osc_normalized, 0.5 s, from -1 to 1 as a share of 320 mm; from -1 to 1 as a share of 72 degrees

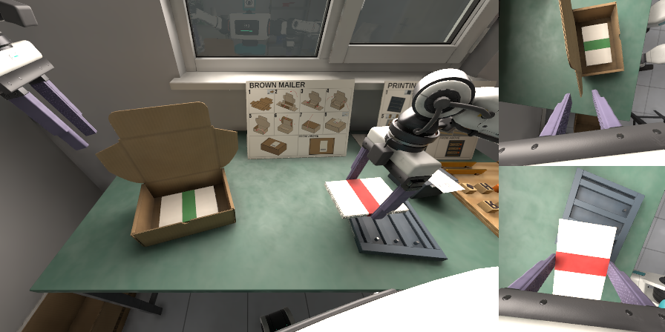R 323 -384 845, -1 -1 -100, -98 18 1, 107. L 557 248 991, 2 -17 -99, -100 -1 -2, 45. Base. Head -16 44. Camera 149 -23 1206, 69 -20 -69, -27 -96 0

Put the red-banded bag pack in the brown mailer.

[0.210, 0.374, 0.003, 0.001, -0.004, 0.059, -0.53, 0.000, 0.000, 0.000, 0.000, 0.000, 0.000, 0.30, 0.000, 0.000, 0.000, 0.000, 0.000]
